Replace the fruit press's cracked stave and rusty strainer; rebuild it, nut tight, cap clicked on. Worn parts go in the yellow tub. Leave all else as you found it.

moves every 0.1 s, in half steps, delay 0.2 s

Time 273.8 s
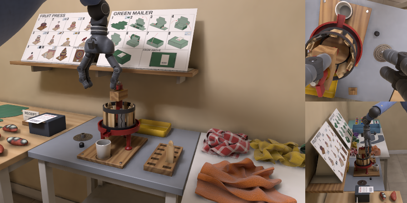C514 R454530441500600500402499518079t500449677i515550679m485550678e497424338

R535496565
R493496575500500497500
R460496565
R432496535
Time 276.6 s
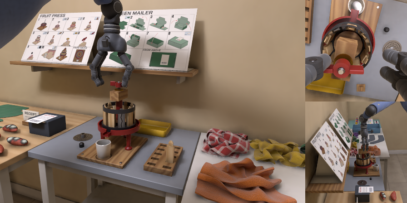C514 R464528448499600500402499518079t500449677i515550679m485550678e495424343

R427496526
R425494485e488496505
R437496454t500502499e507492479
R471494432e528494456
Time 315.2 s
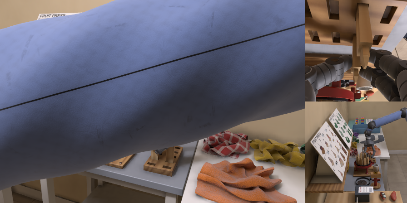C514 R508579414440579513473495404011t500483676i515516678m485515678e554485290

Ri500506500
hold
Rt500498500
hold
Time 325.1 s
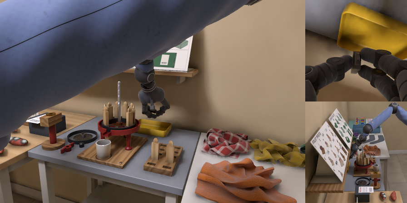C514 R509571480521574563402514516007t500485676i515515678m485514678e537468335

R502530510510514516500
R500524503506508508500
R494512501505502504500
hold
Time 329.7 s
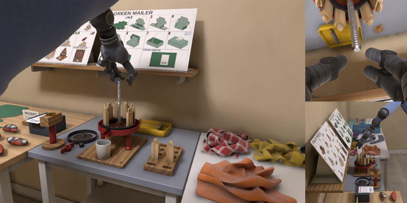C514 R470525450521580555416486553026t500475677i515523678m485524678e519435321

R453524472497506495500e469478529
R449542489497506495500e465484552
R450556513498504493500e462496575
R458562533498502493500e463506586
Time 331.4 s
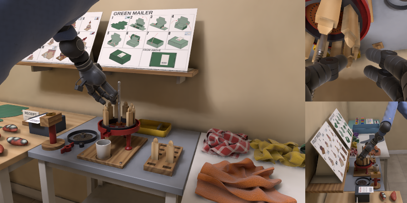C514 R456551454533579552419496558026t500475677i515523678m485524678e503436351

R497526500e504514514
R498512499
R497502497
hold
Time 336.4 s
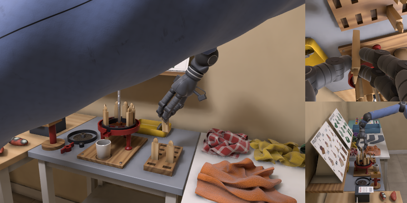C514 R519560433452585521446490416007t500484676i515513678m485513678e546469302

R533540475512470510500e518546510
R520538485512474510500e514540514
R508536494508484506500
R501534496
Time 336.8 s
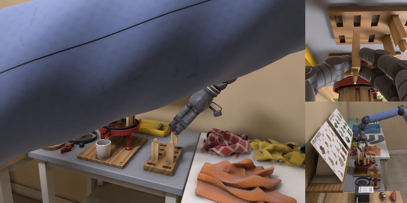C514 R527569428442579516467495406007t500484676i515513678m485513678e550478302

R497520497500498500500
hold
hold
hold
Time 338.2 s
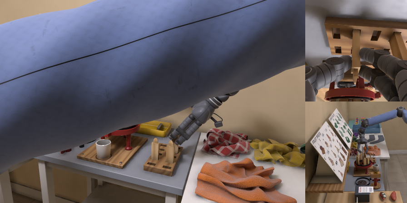C514 R527577427441579515471496404007t500484676i515513678m485513678e551481304

R496506499
R497506500t500510496i500492497m500491496
Rt500503499i500497499m500497499
Rt500499500i500501500m500501500
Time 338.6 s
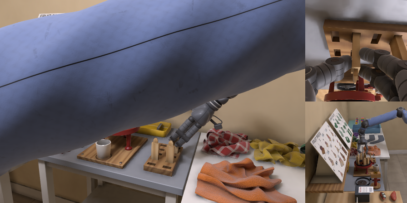C514 R527579427441579515471496404007t500484676i515513678m485513678e551482304

Rt500498500i500502500m500502500
Rt500497500i500503500m500503500
Rt500496500i500504500m500504500
Rt500493500i500508500m500509500
Rt500495500
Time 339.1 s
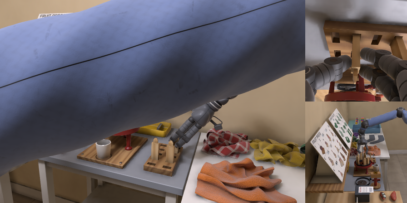C514 R527579427441579515471496404013t500481676i515516678m485516678e551482304

Rm500505500
hold
hold
hold
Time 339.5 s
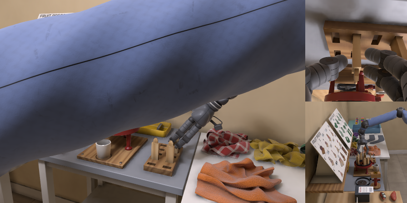C514 R527579427441579515471496404026t500475676i515523678m485523678e551482304

R498476499
R497454500
R494444501500498497500
R492450501501496493500
R483460504506492484500e488472505
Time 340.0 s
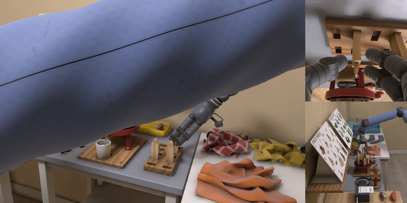C514 R527573427441579515471496404026t500475676i515524678m485523678e550479303

R472468508508488475500e489476507
R459468515507484469500e484468516
R448468522508482465500e476454527
R441468524508482465500e467444530
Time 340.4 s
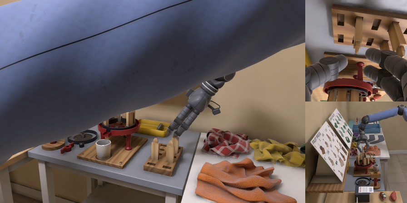C514 R523566428451586515477504403026t500475676i515524678m485523678e547472304

R441466524506482464500e465442533
R444466521505482465500e461440538
R447468521505480465500
R447468521502480466500
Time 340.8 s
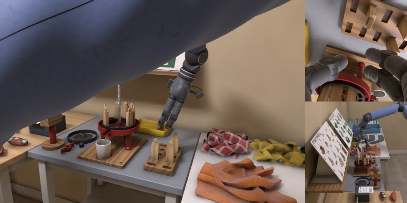C514 R512560433472595515492513401026t500475676i515524678m485523678e540459310

R447466521502480466500
R444466521501480464500
R444466518499480466500
R444468521498480465500e422434560
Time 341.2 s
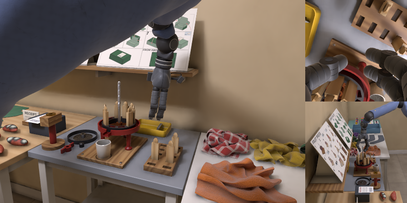C514 R503554437494599515510515402026t500475676i515524678m485523678e528446320

R445470522496480463500e414436564
R444470527495480465500e410440569
R444472527494480466500e396436567
R444474524494480466500e387436565
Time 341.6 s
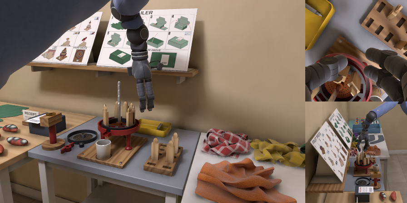C514 R492548442517598514528509404026t500475676i515524678m485523678e511432332

R444474521494482464500e385448564
R440474516492482465500e388458564
R437476510490482466500
R439476505490484466500
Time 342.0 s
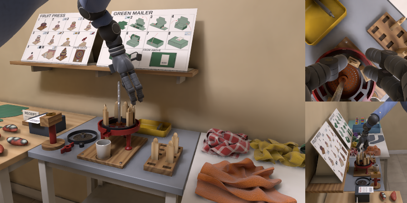C514 R481543447539591513541496409026t500475676i515524678m485523678e486420345

R444482498488484467500
R461492497490486471500
R476502498491490477500
R488516498
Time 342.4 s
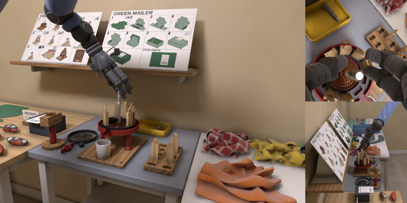C514 R470538447557581513549478416026t500475676i515524678m485523678e464414354

R494526501498498496500
R498520499
hold
hold
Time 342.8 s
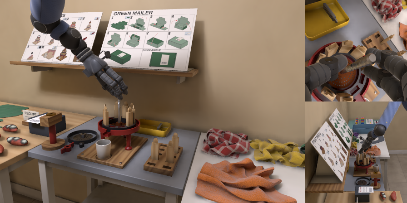C514 R468542447563577512550472418026t500475676i515524678m485523678e460416359

hold
R499516502e496510515
R497538503
R497560503
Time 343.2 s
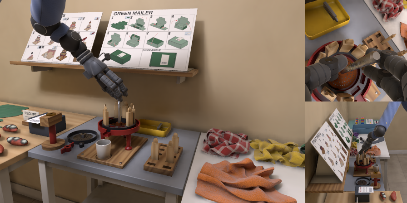C514 R468543447563577513550472418026t500475676i515524678m485523678e459416360

R496570502
R496572499
R496566499
R497552497e502528535
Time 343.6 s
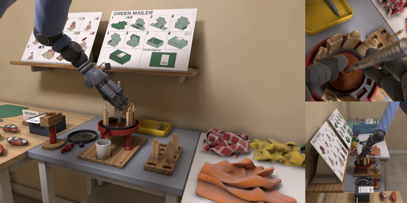C514 R468556448563577512550472418026t500475676i515524678m485523678e461423368

R497536497
R496516499
R497504500500500500500
hold
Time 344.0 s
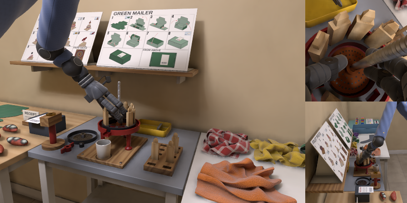C514 R468567448563577512550472418026t500475676i515524678m485523678e461427373

hold
hold
R497502500
R498508499
R498510499
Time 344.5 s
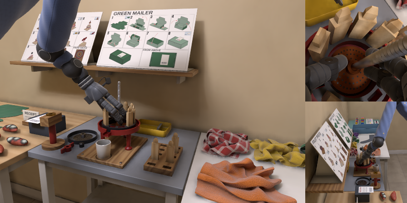C514 R468567448563577512550472418026t500475676i515524678m485523678e461427374

R497510500
R497496500
R496496499
Rt500498501
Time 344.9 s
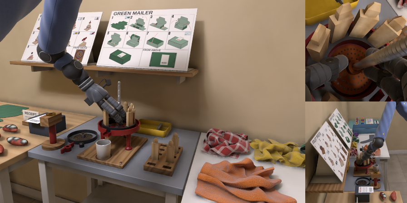C514 R468569448563577512550472418024t500477676i515524678m485523678e462428374

hold
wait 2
R497502500t500503501i500495500m500495500
R497508500t500505500m500494500
Rt500505500i500495500m500494500
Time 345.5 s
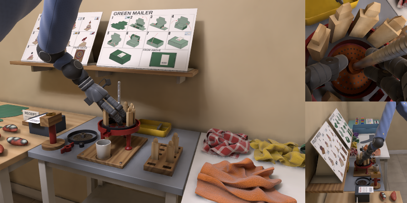C514 R468568448563577512550472418025t500476677i515523678m485523678e462428375

Rt500501500i500499500m500498499
Rt500508497i500493497m500491496
Rt500516493i500487495m500484494
Rt500520491i500485494m500481493
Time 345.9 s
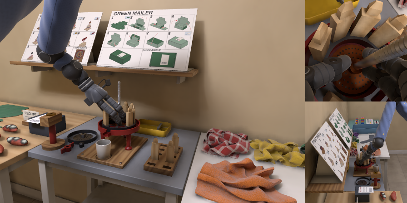C514 R468569448563577513550472418016t500481676i515519678m485521679e462428375

Rt500517492i500490496m500481493
R497498497t500516494i500496499
R497488497t500514495i500499500m500483494
R498476499t500513495
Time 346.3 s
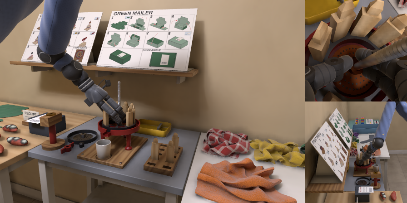C514 R468569448563577512550472418008t500484675i515508674m485520678e462429375

R497460500t500512495
R497446500i500500499
R498428499t500511495i500501500m500484494
R497410497t500509497m500485495e488460454
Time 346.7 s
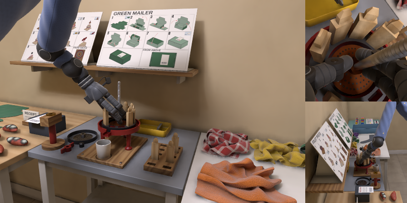C514 R468564448563577512550472418008t500484675i515508675m485520678e462425371

R497402497t500510496m500484494e484456450
R497402500e484460450
R497402500i500499500m500485495e487464453
R497402500e464456447
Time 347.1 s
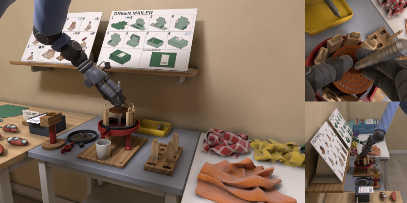C514 R468546448563577512550472418009t500483676i515509675m485520678e459416360

R498406499e444452446
R497412500e451462452
R500432500500496500500e484476463
R509456505500492503500t500511496i500498499m500484494e517490473
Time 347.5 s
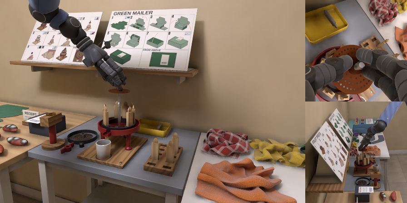C514 R468527448563577512550472418009t500483676i515509675m485520679e450407348

R530478511499484507500e563506474
R548490521502478510500e592514467
R562510525504470511500e607520461
R565526528504464511500e618530460
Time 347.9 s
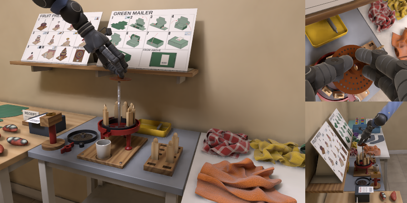C514 R472519450559579517558473423008t500484676i515507674m485520679e461406341

R559546525506460508500e646556467
R553562520508460506500e668580472
R550576512512460505500e657584466
R548580508513462503500
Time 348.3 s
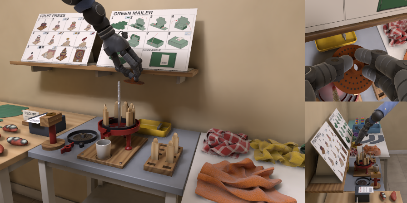C514 R485526456547582533577480439007t500484676i515507674m485520679e489416335

R545580506516462500500
R543580507515460497500
R541584513514460496500e605590457
R537582525513460497500e595590467
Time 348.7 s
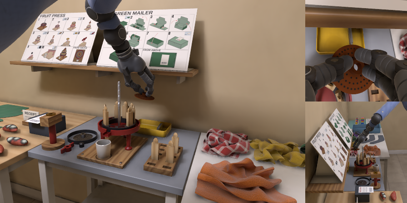C514 R496543459535579551591485461007t500484676i515507674m485520679e513432326

R527576540509460495500
R515566554506460492500
R501562571505460491500
R491554583503460490500
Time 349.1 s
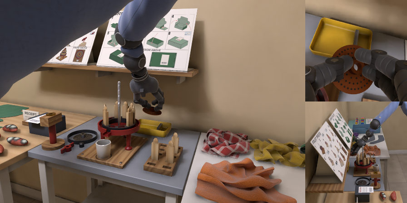C514 R503559466521574564598483487007t500484676i515507674m485520679e528448325

R478548593502462488500e508554566
R470544597500462490500e495546576
R465538590500464490500e492542573
R469532576503470490500e495540563
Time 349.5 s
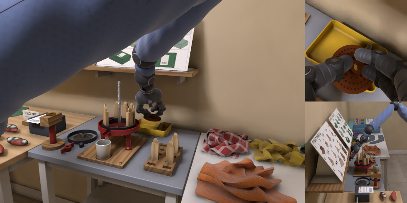C514 R501571484509573568596476513007t500484676i515507674m485520679e530458338

R476530548504478493500e499536546
R487528523503486497500e505528522
R494514508
hold
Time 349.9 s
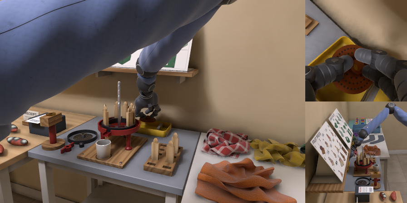C514 R496579497500572569590470531007t500484676i515507674m485520679e528464347

hold
hold
R495512496
R492526494t500509497m500483494
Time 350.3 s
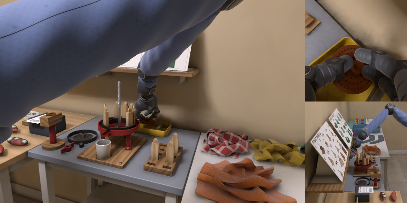C514 R495580498499572570590470532007t500484676i515507674m485520679e528464348

R494534495
R497530497
R498524499
R497518500t500508497m500487495
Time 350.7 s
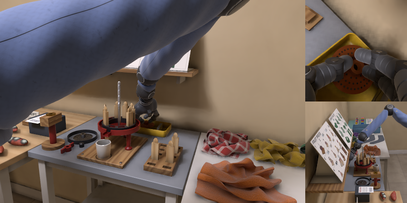C514 R495586497499572570590470532008t500483676i515507674m485520679e530468349

R497508500t500503499m500496499
Rt500499500i500501500m500501500
Rt500498500i500502500m500502500
Rt500496500i500504501m500503500
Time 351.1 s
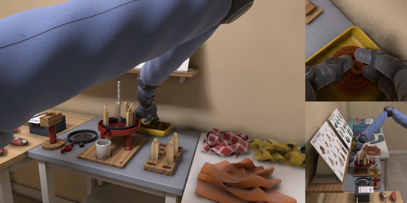C514 R495589497499572570590470532009t500483676i515507674m485521679e530470350

Rt500495500i500505501m500504500
Rt500490500i500512502m500506499
Rt500489501i500513503m500502499
Rt500489501i500511502
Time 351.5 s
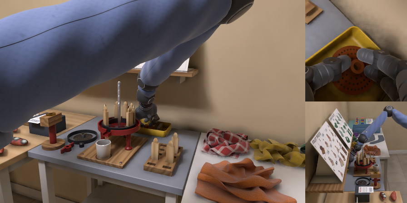C514 R495589497499572570590470532018t500479675i515513675m485526679e530470350

Rt500491502i500507502
Rt500492502
hold
Rt500492503
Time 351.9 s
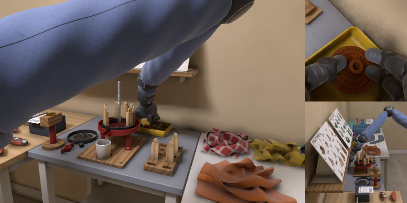C514 R495589497499572570590470532030t500473676i515525678m485526678e530470350

Ri500501500
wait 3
R495482493
R497462487t500498502i500498500m500497500
R507446479501502506500t500505499m500497499
R516442471500504513500t500512496i500494498m500494498
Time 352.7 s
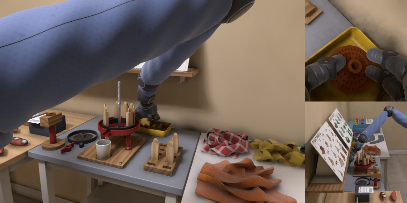C514 R495588496499572570590470532034t500470677i515525678m485526678e530469349

R523442459496508520500t500503499i500500501m500499500e522486438
R522444454492512522500t500504499i500498500m500497500
R504452457488512518500t500498501i500502501m500502501
R478462467483510512500
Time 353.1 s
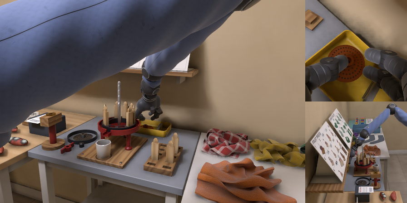C514 R499576489494572569594480528024t500476676i515523678m485522677e534463335

R444474477476506507500
R417482484473504501500
R398490489470502496500
R385494491469498493500e416446584
